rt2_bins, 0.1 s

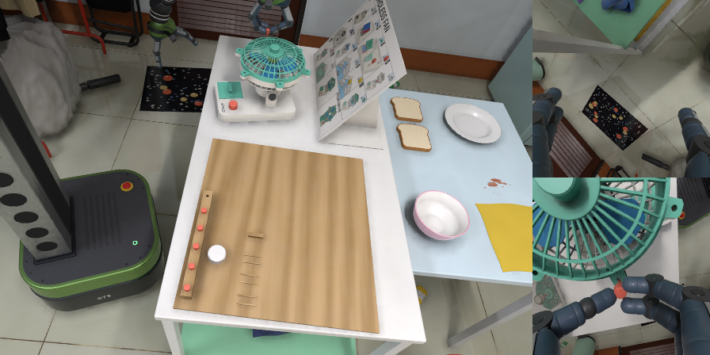R 643 32 978, -6 0 -100, -89 45 6, 4, tips 0 -13 129, 12 10 131, -12 6 129. L 420 308 749, 37 11 -92, -89 -25 -39, 126, tips 0 75 145, 12 -74 147, -12 -74 147. Base. Camera 258 -885 1578, 28 55 -79, 94 -32 11

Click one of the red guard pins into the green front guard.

0 128 128 127 128 128 128 255 128 128 128 128 128 128 128 128 128 128 128 128 128 128 128 0 128 128 128 128 128 128 128 128 128 128 128 128
